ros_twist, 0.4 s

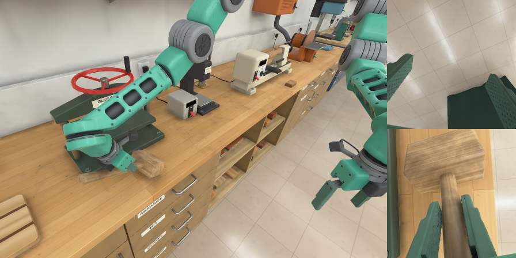R 242 -584 966, -35 29 -89, 65 76 0, 27. L 476 -26 1070, 0 0 -100, 0 100 0, 104. Base. Camera 711 -455 1499, -78 13 -61, 10 99 7

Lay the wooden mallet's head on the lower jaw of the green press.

right_twist: {linear: {x: -0.032, y: 0.050, z: -0.005}, angular: {x: 0.15, y: 0.29, z: 0.87}}
right_gripper: {position: 0.000}
left_twist: {linear: {x: 0.000, y: 0.000, z: 0.000}, angular: {x: 0.00, y: 0.00, z: 0.00}}
left_gripper: {position: 0.104}
cmd_vel: {linear: {x: 0.000, y: 0.000}, angular: {z: 0.000}}
